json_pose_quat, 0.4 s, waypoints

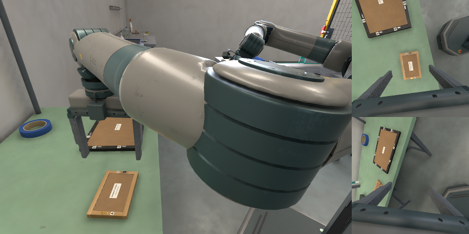R 497 162 143, 27 45 -85, -43 -73 -53, 128. L 555 583 135, -1 0 -100, -80 -60 0, 128. Camera 194 788 460, 53 -70 -48, -78 -62 3
{"right": {"position": [0.497, 0.162, 0.143], "rotation": [0.264, -0.928, 0.252, -0.073], "gripper": 0.128}, "left": {"position": [0.555, 0.583, 0.135], "rotation": [0.001, 0.895, -0.446, -0.004], "gripper": 0.128}}

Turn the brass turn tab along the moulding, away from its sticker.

{"done": true}
